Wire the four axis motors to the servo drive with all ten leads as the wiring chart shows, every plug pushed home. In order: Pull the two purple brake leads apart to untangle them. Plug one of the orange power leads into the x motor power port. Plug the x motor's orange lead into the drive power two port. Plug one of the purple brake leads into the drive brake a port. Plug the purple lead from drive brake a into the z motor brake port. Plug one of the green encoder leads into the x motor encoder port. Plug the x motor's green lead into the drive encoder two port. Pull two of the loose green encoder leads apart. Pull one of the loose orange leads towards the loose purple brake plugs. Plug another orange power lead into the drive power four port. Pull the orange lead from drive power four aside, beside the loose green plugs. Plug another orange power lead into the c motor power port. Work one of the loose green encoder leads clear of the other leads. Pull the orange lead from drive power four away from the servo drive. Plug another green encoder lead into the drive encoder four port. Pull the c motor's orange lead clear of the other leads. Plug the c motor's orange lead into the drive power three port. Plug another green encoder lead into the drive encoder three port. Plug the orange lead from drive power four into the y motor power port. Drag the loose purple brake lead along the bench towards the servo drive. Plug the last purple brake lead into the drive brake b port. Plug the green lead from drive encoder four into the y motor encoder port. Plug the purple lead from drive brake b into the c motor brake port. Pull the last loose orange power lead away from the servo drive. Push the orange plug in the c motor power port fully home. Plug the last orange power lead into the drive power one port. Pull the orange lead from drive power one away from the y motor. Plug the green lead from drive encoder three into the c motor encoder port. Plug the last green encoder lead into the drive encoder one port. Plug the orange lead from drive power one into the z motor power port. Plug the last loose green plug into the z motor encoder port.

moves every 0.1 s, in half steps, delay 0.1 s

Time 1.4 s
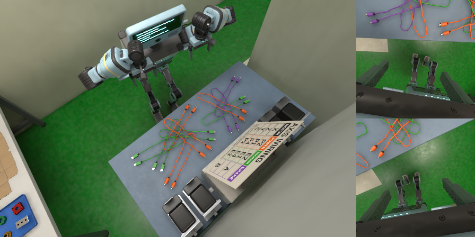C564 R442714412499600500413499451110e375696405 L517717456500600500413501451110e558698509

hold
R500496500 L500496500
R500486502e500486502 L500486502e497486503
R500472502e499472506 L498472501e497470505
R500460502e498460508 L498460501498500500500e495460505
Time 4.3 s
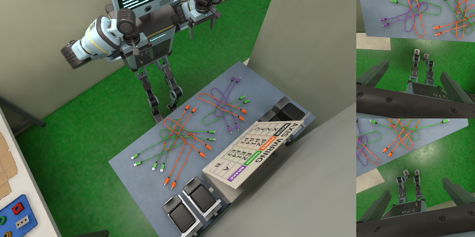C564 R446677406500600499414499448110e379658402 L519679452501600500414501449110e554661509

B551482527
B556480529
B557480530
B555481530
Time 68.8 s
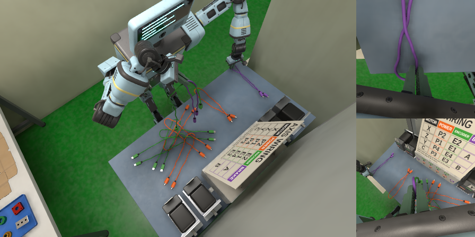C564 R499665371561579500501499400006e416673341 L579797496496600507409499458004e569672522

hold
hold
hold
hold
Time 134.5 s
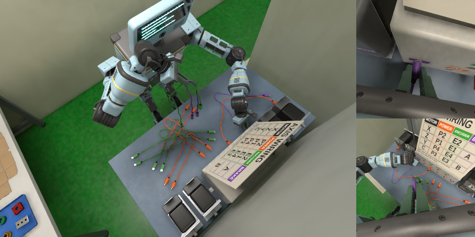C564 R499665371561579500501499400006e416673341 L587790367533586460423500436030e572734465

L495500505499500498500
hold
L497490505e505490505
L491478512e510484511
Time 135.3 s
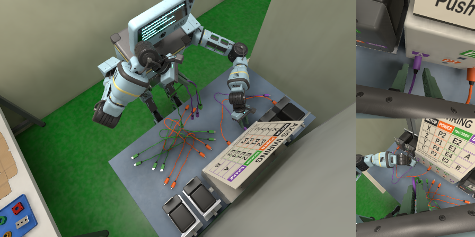C564 R499665371561579500501500400006e416673341 L583780375535585460424500435031e577729475

L508458593501490502500
L524466595501488502500
L545480592501484502500e512476583
L565492588502480500500
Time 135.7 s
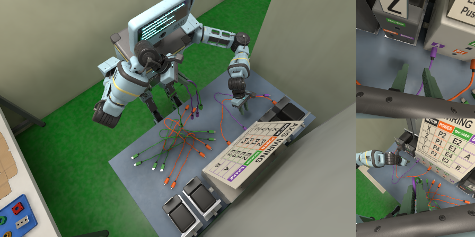C564 R499665371561579500501500400006e416674341 L585772392536585463428500430031e580726488

L576498585502478500500
L580502584501478502500
L581504582501480502500
L577510581502482500500
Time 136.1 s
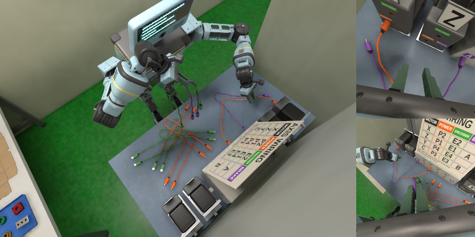C564 R499665371561579500501499400006e416673341 L602771413541586470442500419031e581723508

L568528576500484500500e491492553
L556548574500486500500e490496551
L544560562500490500500e490504539
L534562547500494500500
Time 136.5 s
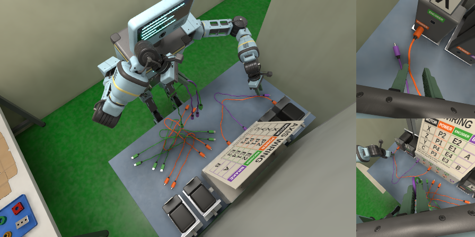C564 R499666371561579500501499400006e416674341 L616779429544586476451500413031e579722519

L522546528
L510528511
L504514501
hold
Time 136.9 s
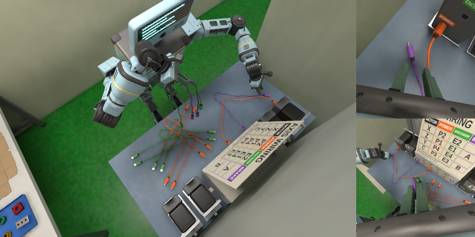C564 R499665371561579500501499400006e416673341 L620787434544586476453500412031e578723521

hold
hold
hold
hold
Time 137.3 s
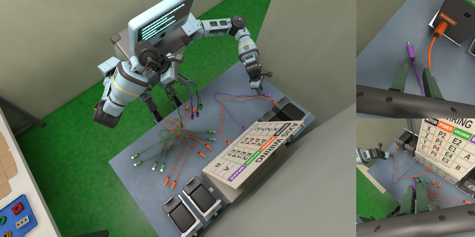C564 R499665371561579500501499400006e416673341 L620788434544586476453500412031e578724521

hold
hold
L506502499500492500497
L515506498500482500500
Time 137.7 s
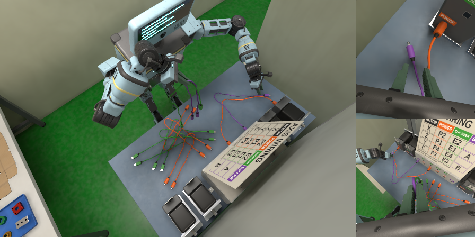C564 R499665371561579500501499400006e416674341 L620788434545586477454500411031e578724521

L526512496500470500500
L534516496502460500500
L538518497502458500500
L536520496500460500500
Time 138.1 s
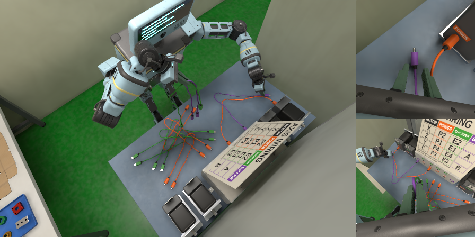C564 R499665371561579500501499400006e416673341 L627791433548587489477500403028e579727514

L526524496500470500500
L517526498500482500500
L510524500
L504518501
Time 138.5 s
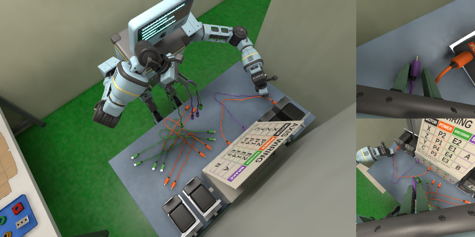C564 R499665371561579500501499400006e416673341 L632796433549587498496500400028e580731505

L500510500
L500502500500500500472
hold
hold
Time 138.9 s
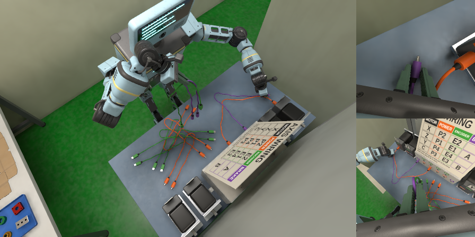C564 R499665371561579500501499400006e416673341 L632798433549587498496500400017e579732504

hold
hold
hold
L496494499e502490500
L490484500
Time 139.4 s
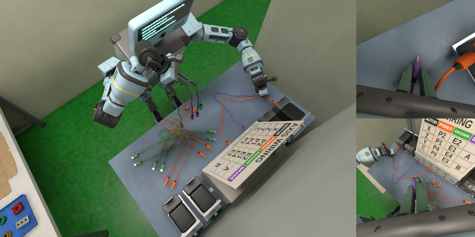C564 R499665371561579500501499400006e416673341 L632798433549587498496500400016e579731504

L483462496500502500500
L474440489500506500500
L464420479500514500500
L453412466500524500500
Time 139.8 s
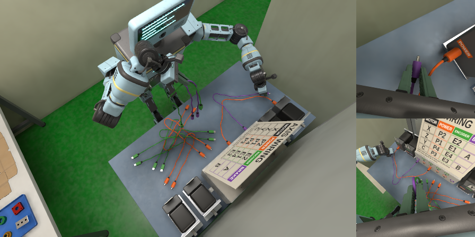C564 R499665371561579500501499400006e416673341 L626786430550587495490500400016e580727507

L442420453500534500500
L433438444500542500500e504478493
L426462434500552500500e503486486
L421486429502558500500e502496482
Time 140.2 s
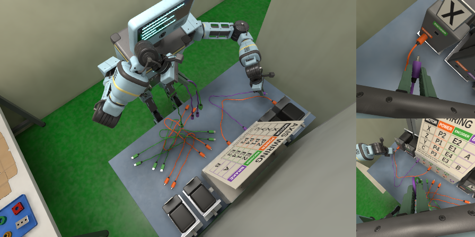C564 R499665371561579500501499400006e416673341 L612772418546587480460500408016e581722506

L424512424502556500500e503508472
L433530422500550502500e501516461
L445552423500538502500e498526450
L463564425498526500500
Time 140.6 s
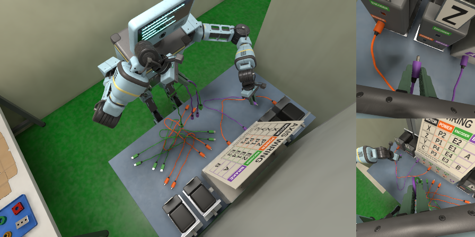C564 R499665371561579500501499400006e416673341 L597778402535587466429500429016e581726498

L483566434500516500500
L500554449500510500500
L509536465
L511522482
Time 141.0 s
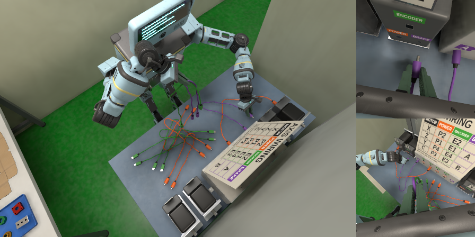C564 R499665371561579500501499400006e416673341 L596790390532587463423500436016e579732487

L508508494
hold
hold
L500500500
L503500497
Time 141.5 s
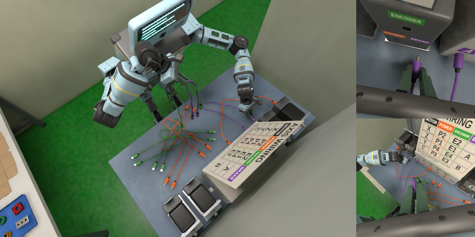C564 R499665371561579500501499400006e416673341 L597791389532587462423500436016e579732486

L507498496
L508498494
L508498494
L507498496
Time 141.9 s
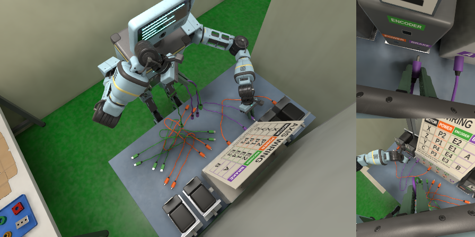C564 R499665371561579500501499400006e416673341 L598790388532587463424500436016e579732485

L509498496
L508500494
L508500494
L508500494
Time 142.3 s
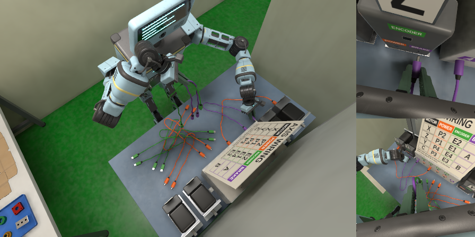C564 R499665371561579500501499400006e416673341 L600790386532587463424500435016e578732484

L508498492
L506500491
L506500493
L506500493
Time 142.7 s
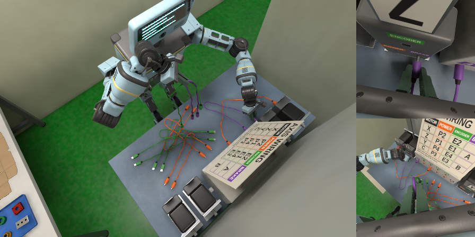C564 R499665371561579500501499400006e416673341 L601790385532587462424500436016e578732482

L508500492
L508500492
L509500490498500500500
L509500488
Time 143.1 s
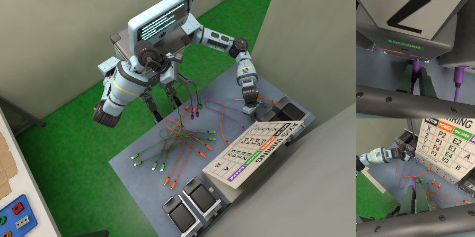C564 R499665371561579500501499400006e416673341 L602790384532587463424500436016e578732480

L509500488497500497500
L512500486
L514500485
L512500486
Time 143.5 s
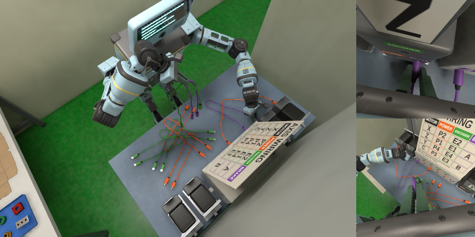C564 R499665371561579500501499400006e416673341 L603790383532587462424500436016e578733480

hold
hold
hold
hold
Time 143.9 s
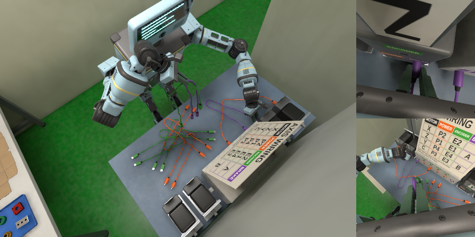C564 R499665371561579500501499400006e416673341 L603790383532587462424500436016e577733479

L506500491
L505500495497500497515
L503500497
L500500500
R502498500 L497502505
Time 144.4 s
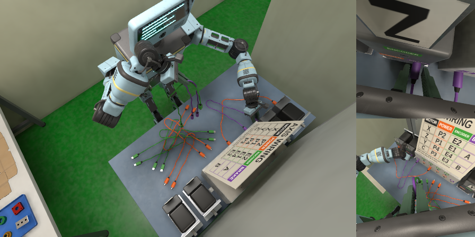C564 R499665370561579500501499400006e416673341 L604790382533586461423500436031e578733480

R507498504500500500500 L497498505e503492505
R524498510500496500500 L495488505
R541498516500494500500 L491474510
R558498525500492500500 L487456526
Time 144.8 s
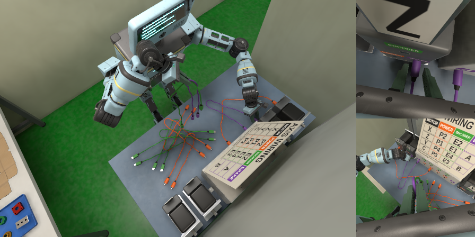C564 R502665372561579501502499400006e418673342 L603789383533586461424500436031e578731481

R569496529500490498500e551488521 L484440541
R572494532500490498500e553488526 L486430558
R571494530500490498500e555490528 L492430574
R571496530500488498500e557496528 L499440588501504502500
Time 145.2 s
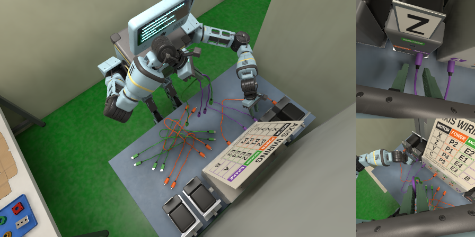C564 R516664377561579506510500400006e429671347 L600777391533586461424500436031e581726490

R571494530499488496500e556492532 L503450596501506502500
R571496530499490498500e555494536 L509470605501508502500
R571496530500488498500e556494541 L512486612503510503500
R571498530501488496500e554498540 L513490616503512503500
